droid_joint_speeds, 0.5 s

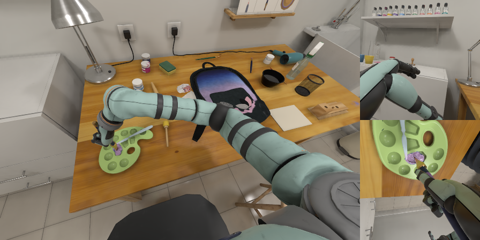R joints 72 17 -55 96 96 -77 -125, 442 180 120, 34 88 -33, -63 -5 -78, 0, tips 59 77 67, 19 42 54, 4 38 45. L joints -48 52 25 125 46 16 58, 341 450 119, 74 -52 -43, -67 -62 -41, 81, tips 13 10 103, 18 -89 104, 3 -89 105. Torso joints 170. Base. Head -17 44. Camera 182 -22 523, 52 -21 -83, -29 -96 7

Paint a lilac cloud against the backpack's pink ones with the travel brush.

[0.06, 0.02, 0.02, 0.04, 0.05, -0.03, 0.07, 1.00, 0.000, 0.000, 0.000, 0.000, 0.000, 0.000, 0.000, -0.001, 0.002, 0.00, 0.00, 0.00, 0.00, 0.00, 0.00, 0.00, 0.00, 0.000, 0.000, 0.000, 0.000, 0.000, 0.000, 0.000, 0.000, 0.000, 0.000, 0.000, 0.000, 0.000, 0.00, 0.00]
